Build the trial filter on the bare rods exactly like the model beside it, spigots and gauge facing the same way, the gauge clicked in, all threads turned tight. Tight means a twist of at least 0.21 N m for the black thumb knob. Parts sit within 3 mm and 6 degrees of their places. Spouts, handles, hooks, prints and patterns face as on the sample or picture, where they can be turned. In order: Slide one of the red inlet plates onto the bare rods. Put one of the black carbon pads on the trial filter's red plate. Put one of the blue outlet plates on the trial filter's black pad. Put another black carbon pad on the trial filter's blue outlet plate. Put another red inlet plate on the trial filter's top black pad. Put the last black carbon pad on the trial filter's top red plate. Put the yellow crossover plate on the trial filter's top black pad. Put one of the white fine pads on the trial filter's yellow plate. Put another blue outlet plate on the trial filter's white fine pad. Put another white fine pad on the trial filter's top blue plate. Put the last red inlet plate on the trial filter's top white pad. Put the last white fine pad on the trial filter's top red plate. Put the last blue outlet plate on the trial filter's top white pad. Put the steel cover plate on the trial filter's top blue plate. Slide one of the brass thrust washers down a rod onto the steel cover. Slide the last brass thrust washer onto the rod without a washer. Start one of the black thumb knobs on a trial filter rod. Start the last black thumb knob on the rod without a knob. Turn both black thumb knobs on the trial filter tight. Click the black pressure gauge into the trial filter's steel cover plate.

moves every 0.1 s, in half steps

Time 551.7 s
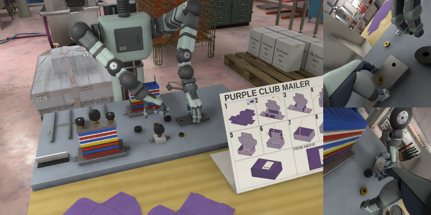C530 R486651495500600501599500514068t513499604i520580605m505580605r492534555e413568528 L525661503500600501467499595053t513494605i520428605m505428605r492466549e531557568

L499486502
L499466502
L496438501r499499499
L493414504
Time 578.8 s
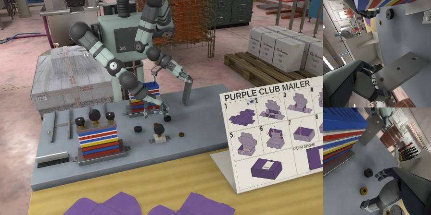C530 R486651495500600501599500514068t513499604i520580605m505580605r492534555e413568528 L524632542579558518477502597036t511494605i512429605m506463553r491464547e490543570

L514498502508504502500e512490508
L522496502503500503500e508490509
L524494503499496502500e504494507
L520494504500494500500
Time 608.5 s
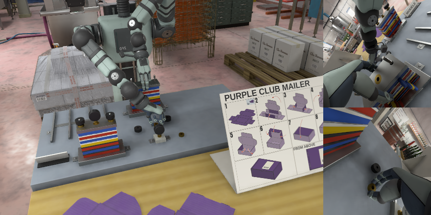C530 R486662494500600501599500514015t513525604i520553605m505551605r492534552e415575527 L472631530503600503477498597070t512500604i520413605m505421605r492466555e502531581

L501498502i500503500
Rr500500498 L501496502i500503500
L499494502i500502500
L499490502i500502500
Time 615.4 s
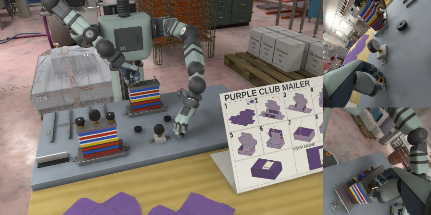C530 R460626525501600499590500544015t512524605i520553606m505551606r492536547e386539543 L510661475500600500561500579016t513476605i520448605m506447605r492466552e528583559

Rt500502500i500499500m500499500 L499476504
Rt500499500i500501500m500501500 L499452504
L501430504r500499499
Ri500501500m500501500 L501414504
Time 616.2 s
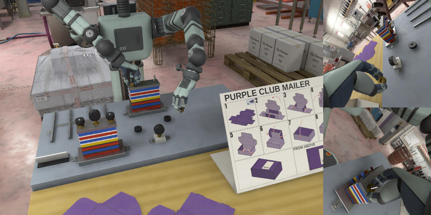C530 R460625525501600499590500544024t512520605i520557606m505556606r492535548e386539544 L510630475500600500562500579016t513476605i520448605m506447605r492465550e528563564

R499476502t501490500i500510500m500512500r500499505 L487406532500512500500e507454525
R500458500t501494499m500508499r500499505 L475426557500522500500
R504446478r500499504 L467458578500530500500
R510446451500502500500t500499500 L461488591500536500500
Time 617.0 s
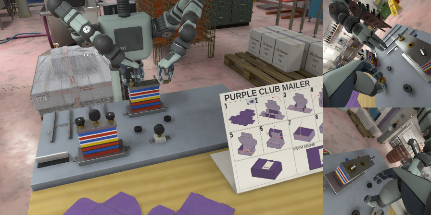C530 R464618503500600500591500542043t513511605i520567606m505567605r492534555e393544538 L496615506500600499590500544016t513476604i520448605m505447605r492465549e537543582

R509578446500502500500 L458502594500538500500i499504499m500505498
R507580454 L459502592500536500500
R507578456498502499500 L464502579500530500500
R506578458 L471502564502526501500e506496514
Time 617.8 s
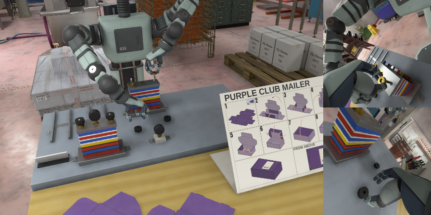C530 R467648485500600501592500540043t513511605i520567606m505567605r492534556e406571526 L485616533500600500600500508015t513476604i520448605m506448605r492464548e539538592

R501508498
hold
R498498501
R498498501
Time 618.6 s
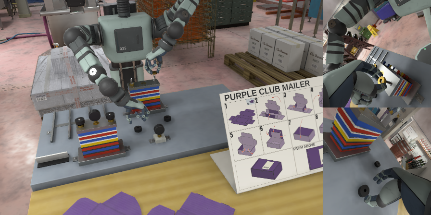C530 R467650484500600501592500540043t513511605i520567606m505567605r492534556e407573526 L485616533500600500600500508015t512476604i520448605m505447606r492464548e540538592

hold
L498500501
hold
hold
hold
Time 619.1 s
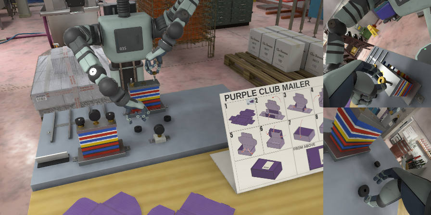C530 R467650484500600501592500540043t513511605i520567606m505567605r492534556e407573526 L485616533500600500600500508015t512476604i520448605m505447606r492464548e539538591

R499512502 L499500502498500501500
R499528504499502502500 L499502504
R499536504 L499506504
R498536501 L499508502
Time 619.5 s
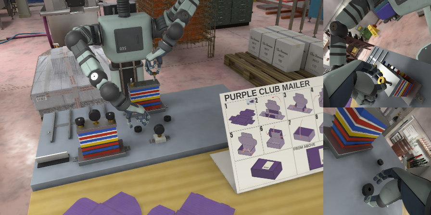C530 R467656485499600501592501539043t513511605i520567606m505567605r492534556e408576526 L484617533500600499600501508015t512476604i520448605m505447606r492464548e540538591

R498526501 L499508502
R499518504 L499508502
R499510504 L499506504
L499506504
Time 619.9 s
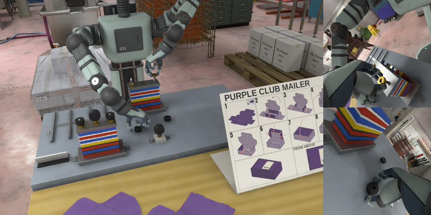C530 R467660485499600501592501539043t513511605i520567606m505567605r492534556e408579525 L484619533500600499600501508015t512476604i520448605m505447606r492464548e540539591

R499500502
hold
hold
hold
Rt500504500i500496500m500497500 L499510502t501489497i499505498m500507497
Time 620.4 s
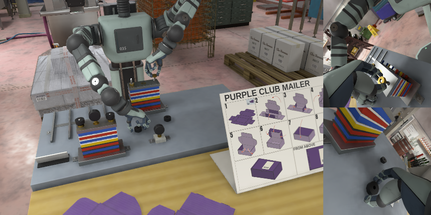C530 R467660484499600501592501539043t513511605i520567606m505567605r492534556e409579525 L484619533500600499600501508015t512476604i520448605m505447606r492464548e540539590

Rt500505500i500495500m500495500 L499522502t501486496i499507498m500508497r500500499
Rt500505500i500494500 L499524502
Rt500505500i500494500m501495500 L499522502
Rt500504500i500494500m501495500 L499514502
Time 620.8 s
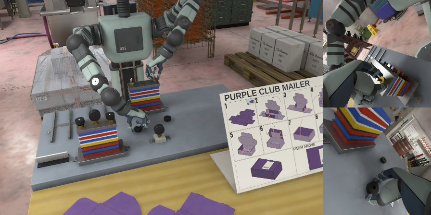C530 R467660484499600501592501539032t513517605i520561606m505562605r492534556e409579525 L485624533500600499600501508014t512475604i520449605m505448606r492464547e540541588

Rt500505500i500493500m500495500 L498506501
Rt500500499i500498500m500495500
Rm500495500 L499500502
Rt500502500i500497499m500499500
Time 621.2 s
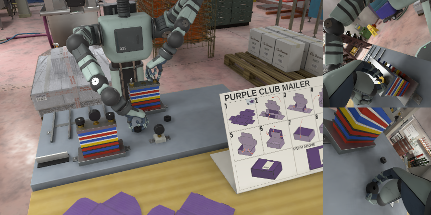C530 R467660484499600501592501539028t513517604i520557606m505557605r492534556e409579525 L484625533500600499600501508014t512475604i520449605m505448606r492464547e540541588

Rt501508499i499494499m500499499r500500499
R498496501t501514497i499492498m500497498r500500497 Lt501489497i499504499m500506498
R497480503t501513497 Lt500496499i500502499m500502499
R499460504 Lt500501500i500499500m500499500
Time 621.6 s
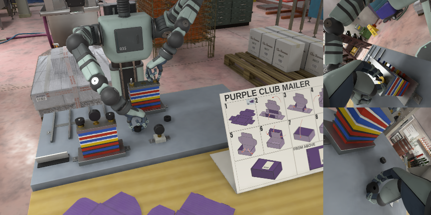C530 R467658484499600501592501539025t512519604i520556606m506557605r492534553e408578525 L485626533499600499600501508015t512476604i520449605m505447606r492464547e540541588

R499444510m499496499r500500498
R497432516t501512498r500500498 Lt500501500i500499500m500499500
R494426527i499492498m500495499r500500498 L499496504i500499500m500499500
R491424537500498500500r500500498 Lt500503500i500497500m500497500
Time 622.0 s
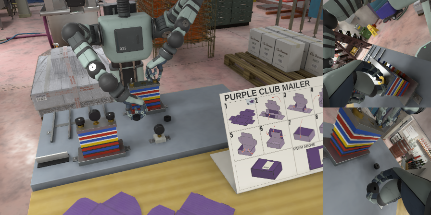C530 R467645487499600500592501539024t513519604i520555606m505557605r492534551e405566528 L485625533499600499600501508019t512478604i520447605m505446606r492464547e540541588

R491420543m500494498r500500498e467440520 L499494502t500506500i500492500m500493500r500501502
R492420548t501513497r500500498e466442523 L499490502t500509500i500489500m500490500r500501504
R492420550500498500500t501515497i499492498m500494498r500501498 L498472501t501509500i500489500m500490500r500501504
R491422552 L501452496r500501505
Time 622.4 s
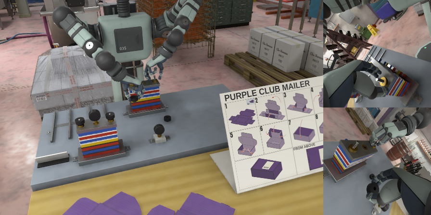C530 R465627497499600500592501540024t512519604i520555606m505557605r492534549e397551534 L484622533500600499600501508036t512485605i520437605m505436606r492465550e540540589

R489430557502498501500 L513446468500498500500m500497499r500501504
R487442565r499501499 L526454439500496500500t500501500r500501504
R488462569500498500500 L535488416500496500500
R487480571500496500500 L539524409502496501500
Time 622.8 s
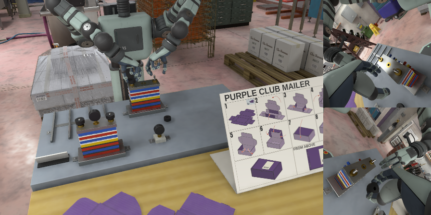C530 R463614511499600500591501541024t512520605i521555606m505557605r491535547e390540542 L489614521499600499599501511043t513489605i520433605m505433605r492467555e537541585

R489494566 L531562428
R491504558 L522588454501498498500
R493504544501498498500 L515596471
R493502531 L511596476
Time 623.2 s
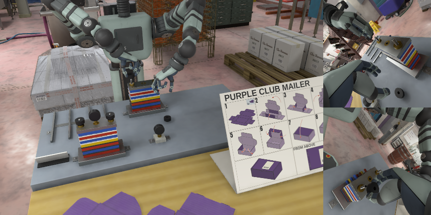C530 R461614523499600500590500543024t512520605i521555606m505557605r491536547e385536547 L495632508500600501599500512043t513489605i520433605m505433605r492467555e535553573

R496502515 L508584479498498499500
L509568484
L505546489
R501498502t502515496m500493497r500501500 L504530495
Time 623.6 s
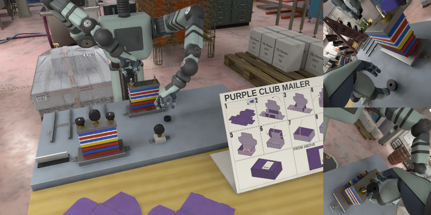C530 R460615525500600501590500543024t512520605i521555606m505557605r491536547e384536547 L496647504500600500599500513043t513489605i520433605m505433605r492467555e534564567

L502514499
hold
hold
hold
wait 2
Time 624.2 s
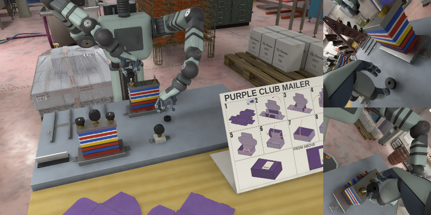C530 R460615525500600501590500543024t513520605i521555606m506557605r491536547e384536547 L497649503500600500599500513043t513489605i520433605m505433605r492467555e534565566

hold
R499500504 L499512502
R498504506502500501500 L499528504
R499506504 L499536504
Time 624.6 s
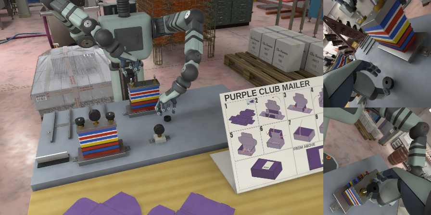C530 R460616525499600501590500543024t513520605i521555606m506557605r491536547e384536547 L497653504500600500599500513043t513489605i520433605m505433605r492467555e533567565

R499508502 L499534502
R499508502 L499528502
R499506504 L499518502
R499506504 L499508502
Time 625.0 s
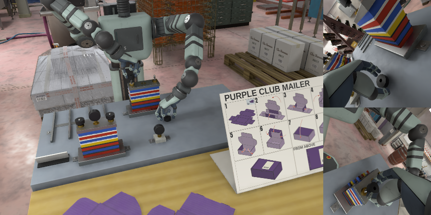C530 R460617525499600502590500543024t513520605i521555606m506557605r491536547e384537546 L497659503500600500599500513043t513489605i520433605m505433605r492467555e533571564

R499506502 L499504502
hold
hold
hold
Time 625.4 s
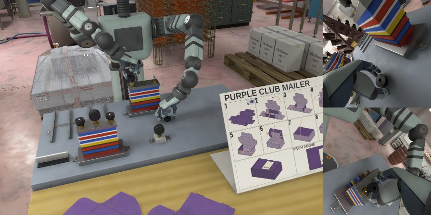C530 R460618525499600502590500543024t513520605i521555606m506557605r491536547e385537546 L497659503500600500599500513043t513489605i520433605m505433605r492467555e533572563

R499500504499464502500 Lt500498500i500502500m500501500
R499502504499428502500 Lt500494500i500505500m500504500
R500506500500410500500
R500506500500402500500 Lt500495500i500505500m500504500
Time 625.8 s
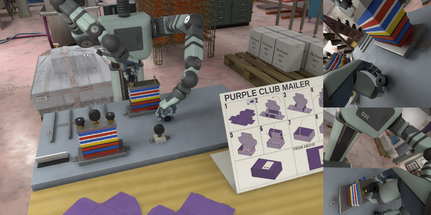C530 R460619525499600501554500584024t513520605i521555606m506557605r491536547e395539543 L497659503500600500599500513034t513484605i520438605m505437605r492467555e533572563

R499504504500400500500 Lt500496500i500505500m500504500
R497504503500402500500 Lt500496500i500505500m500504500
R497504503500408500500 Lt500496500i500505500m500504500
R498504501500422500500 Lt500501500i500501500m500504500
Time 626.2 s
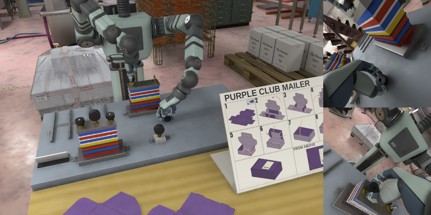C530 R460620525499600500485500599024t513520605i521555606m506557605r491536547e415541544 L497659503499600500599501513027t513481605i520442606m505441605r492467555e533572564

R498506501500456500500 Lt500501500m500504501
R497508503500486500500 Lm500504500
R497506503 Lt500496500i499502500m500500499
Lt501491498i499504499m500501499r500499499
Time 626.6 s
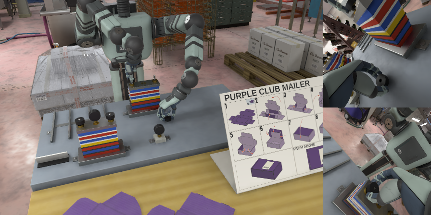C530 R460621525499600500472500596024t513519605i521555606m506557605r491536547e421541546 L497659503500600500599501513027t513482605i520442606m505443605r492467555e533572564

Lt501490498r500500497
Li500505499m500503499
L499496504t500490498i499507498m500505498r500500498
L499478504r500500498
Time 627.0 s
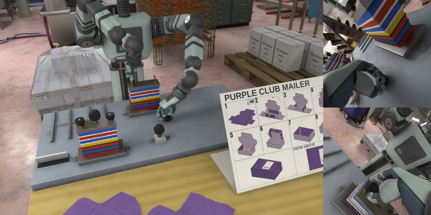C530 R460621525499600500473500596024t513519605i521555606m506557605r491536547e421541546 L497659504499600500599501513025t512480604i520443605m505443605r492466553e533571564

L499456502r500500498
L496438505t501490498m500504499r500500498e506468514
L495426511e508462517
R499500502 L493416517r500500498e505450524
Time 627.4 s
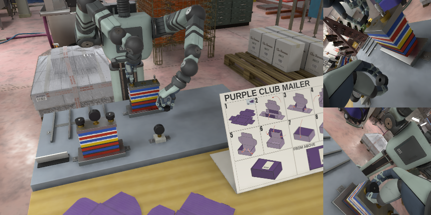C530 R460621525499600500473500596024t513519605i521555606m506557605r491536547e421541546 L496645505500600499599500513025t512480604i520443605m505443605r492466550e534563567

Rt502515496i498492497m499494498 L489408524e504444530
L488404528e504444535
L487404530500502500500r500499498e504448537
L484406535
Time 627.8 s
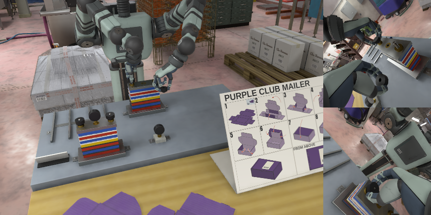C530 R460621525499600500473500596024t514520604i520555605m505557605r491536547e421542546 L494624511500600499599500512025t512480604i520443605m505443605r492466548e536550576

L481414544500502500500
L472442561500504500500
L466470573t502490498r500499499
L469492572502502501500
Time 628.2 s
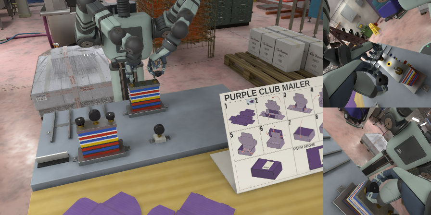C530 R460621525499600500473500596024t514519604i520555605m505557605r491536547e421542546 L488613524500600499599500510025t512480604i520443605m505443605r492465547e537540587

L474504559502502501500t502487497i500507498m500505498
L481506542500502500500
L488504528500502500500
L494502515
